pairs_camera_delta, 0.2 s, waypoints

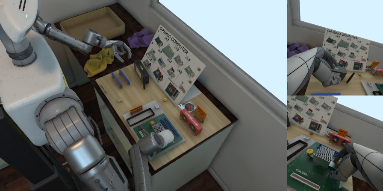R 89 224 1172, -13 41 90, 86 -40 30, 17, tips 15 28 134, 17 74 136, 7 48 79, -11 43 71. L -106 -220 1361, 52 84 16, -74 53 -41, 32, tips 15 -26 134, 26 -75 135, 7 -75 136, -11 -44 71. Base. Camera 1133, 0 -61 -79

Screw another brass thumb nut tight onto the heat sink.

R: position x=+11 y=+15 z=-10 rotation rx=-0.1 ry=+0.0 rz=+0.0 grip=-1 thumb thumb_x=-1 thumb_y=+0 thumb_z=+0 index index_x=-1 index_y=-2 index_z=+0 middle middle_x=+0 middle_y=-1 middle_z=+1 ring ring_x=+0 ring_y=+0 ring_z=-1 | L: position x=+0 y=+0 z=+1 grip=-1 thumb thumb_x=+0 thumb_y=+1 thumb_z=+0 middle middle_x=+0 middle_y=+0 middle_z=+0 ring ring_x=+0 ring_y=+0 ring_z=+0 | base forward=+0 left=+0 turn_left=+0.0
